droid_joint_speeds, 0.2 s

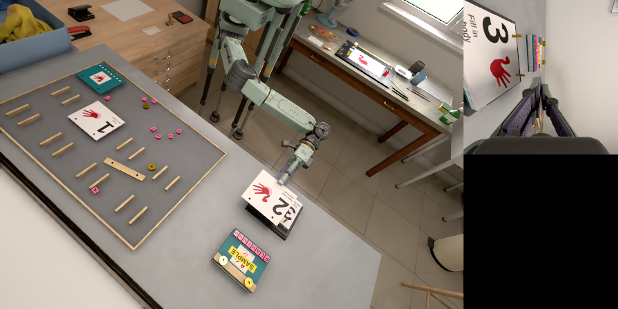R joints -33 103 -104 75 37 -102 15, 681 565 907, 95 -3 -31, 31 -1 95, 1. Torso joints 548. Base. Camera 1180 486 1554, -58 -14 -80, -56 79 26

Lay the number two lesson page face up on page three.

[-0.64, -0.21, -0.37, -0.51, -0.37, -0.14, 0.17, 1.00, -0.001, 0.000, 0.000, 0.00]
